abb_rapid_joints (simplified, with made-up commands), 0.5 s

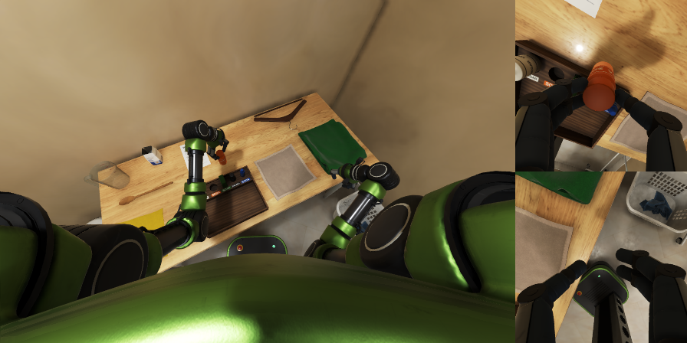R joints 42 -9 122 42 -101 94, 391 -402 204, 16 -13 -98, -61 -79 0, 36, tips 0 -27 145, 12 26 146, -12 26 146. L joints -1 11 100 25 -83 140, 568 167 201, -3 3 -100, 71 -71 -4, 30, tips 0 23 144, 12 -24 146, -12 -24 146. Torso joints 758. Base. Camera 95 -3 942, 44 -2 -90, -4 -100 0
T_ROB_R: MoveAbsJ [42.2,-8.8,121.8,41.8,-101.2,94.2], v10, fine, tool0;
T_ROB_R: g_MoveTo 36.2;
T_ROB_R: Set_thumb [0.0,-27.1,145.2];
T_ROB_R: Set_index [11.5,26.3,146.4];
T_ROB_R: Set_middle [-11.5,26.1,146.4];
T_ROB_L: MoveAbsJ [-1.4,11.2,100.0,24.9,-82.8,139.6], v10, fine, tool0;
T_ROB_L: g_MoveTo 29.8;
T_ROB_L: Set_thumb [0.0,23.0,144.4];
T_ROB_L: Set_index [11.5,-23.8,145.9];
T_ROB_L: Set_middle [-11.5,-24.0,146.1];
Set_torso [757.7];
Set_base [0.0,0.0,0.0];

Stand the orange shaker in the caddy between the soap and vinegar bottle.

T_ROB_R: MoveAbsJ [42.1,-8.7,121.7,41.7,-101.1,94.3], v10, fine, tool0;
T_ROB_R: g_MoveTo 36.3;
T_ROB_R: Set_thumb [0.0,-27.6,145.2];
T_ROB_R: Set_index [11.5,26.2,146.4];
T_ROB_R: Set_middle [-11.5,26.7,146.3];
T_ROB_L: MoveAbsJ [5.5,-7.2,118.8,19.0,-79.6,149.9], v300, fine, tool0;
T_ROB_L: g_MoveTo 15.3;
T_ROB_L: Set_thumb [0.0,10.9,140.4];
T_ROB_L: Set_index [11.5,-12.9,142.9];
T_ROB_L: Set_middle [-11.5,-13.0,143.1];
Set_base [0.1,-0.1,0.0];
